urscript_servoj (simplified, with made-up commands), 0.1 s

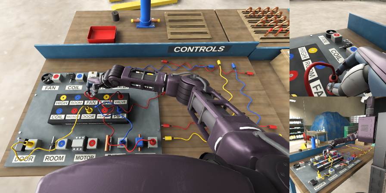R joints 56 3 -85 81 59 -37 46, 407 247 80, -39 45 -81, 75 66 1, 4, tips 13 27 104, 14 50 105, 6 38 53, -8 36 47, -18 35 43. Torso joints 726. Base. Head 0 62. Camera 114 -2 608, 47 0 -88, 0 -100 0
servoj([0.9788, 0.0563, -1.4910, 1.4083, 1.0362, -0.6380, 0.8051])
rq_move(244)
set_thumb([0.013, 0.027, 0.104])
set_index([0.014, 0.050, 0.105])
set_middle([0.006, 0.038, 0.053])
set_ring([-0.008, 0.036, 0.047])
set_little([-0.018, 0.035, 0.043])
set_torso([0.726])
set_base([0.000, 0.000, 0.0000])
set_head([-0.0008, 1.0834])

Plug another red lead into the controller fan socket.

servoj([0.9934, 0.0505, -1.5181, 1.3896, 1.0586, -0.6220, 0.8088])
rq_move(255)
set_thumb([0.014, 0.050, 0.095])
set_index([0.017, 0.027, 0.095])
set_ring([-0.009, 0.036, 0.047])
set_head([0.0018, 1.0819])
